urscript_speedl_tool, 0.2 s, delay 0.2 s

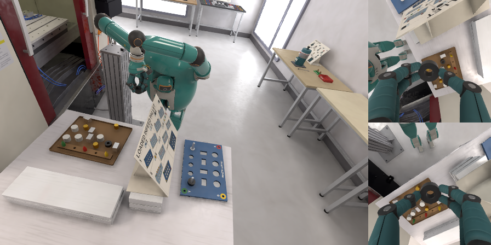R -172 645 961, 0 100 0, 78 0 -63, 33, tips 0 -25 145, 12 25 147, -12 24 146. L -151 537 810, -1 100 1, -56 0 -83, 33, tips 0 25 145, 12 -25 146, -12 -25 146. Base. Camera 969, 10 67 74, 99 -15 0

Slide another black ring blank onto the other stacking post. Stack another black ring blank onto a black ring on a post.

speedl(in_tool([0.035, 0.043, -0.039, 0.00, 0.00, 0.00]), a=5) # right
rq_move(219) # right
set_thumb([0.000, 0.000, 0.000]) # right
set_index([0.000, 0.000, 0.000]) # right
set_middle([0.000, 0.000, 0.000]) # right
speedl(in_tool([0.033, -0.010, -0.061, 0.00, 0.00, 0.00]), a=5) # left
rq_move(219) # left
set_thumb([0.000, 0.000, 0.000]) # left
set_index([0.000, 0.000, 0.000]) # left
set_middle([0.000, 0.000, 0.000]) # left
set_base([0.000, 0.000, 0.00])
